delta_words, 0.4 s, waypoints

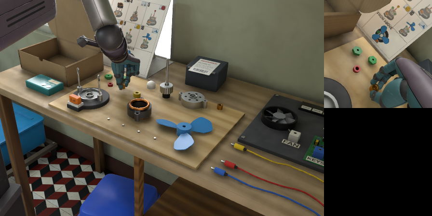R -114 543 1059, 1 100 2, 29 -2 96, 8, tips 15 33 124, 25 56 126, 6 55 125, -10 41 61, -21 40 56. Base. Camera 583, 2 51 86, 100 -3 0

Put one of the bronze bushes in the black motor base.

R left 35 up 59 near 20 ccw 8 close 8t501512497i498493498m500494498r500501497l500500498 B500500500
